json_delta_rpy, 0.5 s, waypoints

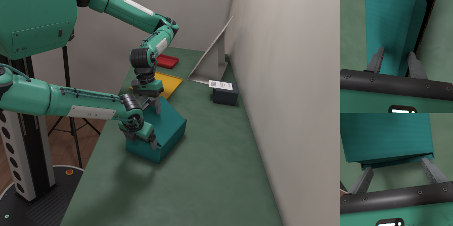R 578 39 87, -4 45 -89, 100 9 0, 100. L 533 160 144, 28 3 -96, -96 -8 -28, 49. Base. Camera 1031 -611 731, -40 74 -54, 84 53 11

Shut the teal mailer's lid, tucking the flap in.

{"right": {"position": {"x": -1.4, "y": -0.1, "z": -4.0}, "rotation": {"roll": -0.5, "pitch": 0.6, "yaw": 0.0}}, "left": {"position": {"x": -14.5, "y": -1.7, "z": -33.0}, "rotation": {"roll": 1.0, "pitch": -15.5, "yaw": -0.2}, "grip": 0.52}}
